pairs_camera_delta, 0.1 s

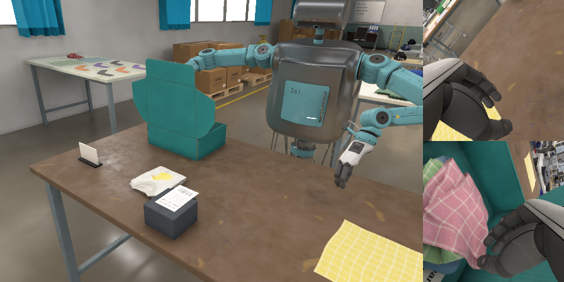R -176 -65 1335, -34 94 7, 78 32 -54, 14, tips 15 32 124, 21 61 125, 4 61 125. L 429 130 930, -3 91 41, 71 -27 64, 31, tips 16 -24 124, 21 -70 125, 4 -69 125. Base. Camera 1395, 3 -91 -42

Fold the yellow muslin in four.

R: position x=+11 y=-27 z=-2 rotation rx=+1.3 ry=+1.3 rz=-3.4 grip=+7 thumb thumb_x=+0 thumb_y=-5 thumb_z=+0 index index_x=+0 index_y=+5 index_z=+0 middle middle_x=+0 middle_y=+6 middle_z=+0 | L: position x=+0 y=+0 z=+0 grip=+1 thumb thumb_x=+0 thumb_y=+0 thumb_z=+0 index index_x=+0 index_y=+0 index_z=+0 middle middle_x=+0 middle_y=+0 middle_z=+0 | base forward=+0 left=+0 turn_left=+0.0
